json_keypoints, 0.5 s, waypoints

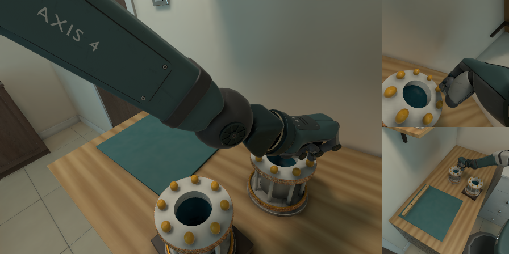R 720 -269 143, 36 -10 -93, 82 -44 37, 0, tips 21 44 80, 18 47 124, 6 44 74. Base. Camera 403 -362 425, 44 70 -57, 79 -61 -13
{"arm": {"points": [676.3, -257.4, 254.4, 711.9, -264.7, 139.6, 728.3, -273.5, 147.0], "thumb": [21.5, 44.1, 80.2], "index": [17.7, 47.0, 124.3], "middle": [6.0, 43.8, 74.3]}, "base": [0.0, 0.0, 0.000]}

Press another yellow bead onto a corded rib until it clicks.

{"arm": {"points": [678.4, -258.7, 244.1, 711.6, -264.2, 128.5, 728.1, -273.1, 135.3], "thumb": [21.5, 44.4, 80.1], "index": [17.6, 47.3, 124.5], "middle": [6.0, 43.4, 75.1]}, "base": [0.1, 0.0, 0.000]}
